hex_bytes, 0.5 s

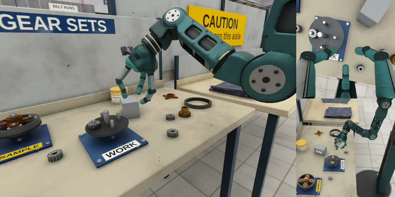R -48 143 488, -27 95 18, 93 20 31, 52, tips 0 -34 152, 30 17 152, -30 17 152. Base. Camera 295, -2 31 95, 100 5 0

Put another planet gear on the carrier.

5C5C7799562160C8CDA60800800800800800800800800800800800800
